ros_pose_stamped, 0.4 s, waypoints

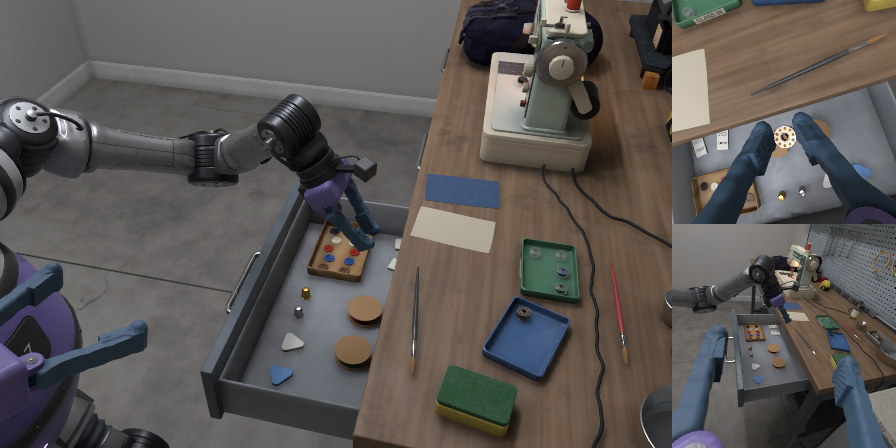R 398 -87 456, 33 92 -22, 93 -36 -7, 100. L 577 313 247, 56 -3 -83, -6 -100 -1, 19. Camera 708 -411 874, -19 75 -64, 97 24 0
right_pose: {position: {x: 0.3983, y: -0.0874, z: 0.4561}, orientation: {x: -0.657, y: -0.425, z: -0.497, w: 0.375}}
right_gripper: {position: 0.1000}
left_pose: {position: {x: 0.5765, y: 0.3128, z: 0.2468}, orientation: {x: 0.956, y: -0.028, z: 0.292, w: 0.006}}
left_gripper: {position: 0.0188}

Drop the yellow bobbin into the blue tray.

right_pose: {position: {x: 0.3984, y: -0.0875, z: 0.4561}, orientation: {x: -0.657, y: -0.425, z: -0.497, w: 0.376}}
left_pose: {position: {x: 0.7167, y: 0.2671, z: 0.2411}, orientation: {x: 0.944, y: -0.023, z: 0.330, w: 0.008}}
left_gripper: {position: 0.0012}
